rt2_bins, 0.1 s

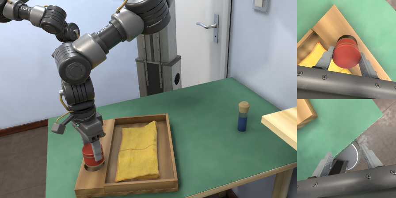R 318 -141 134, 16 15 -98, 31 -94 -9, 70. L 594 167 90, 0 0 -100, -36 -93 0, 59. Camera 1021 665 601, -73 -48 -49, -51 86 -9

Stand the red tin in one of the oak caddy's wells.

0 128 128 128 128 128 128 93 128 128 128 128 128 128 141
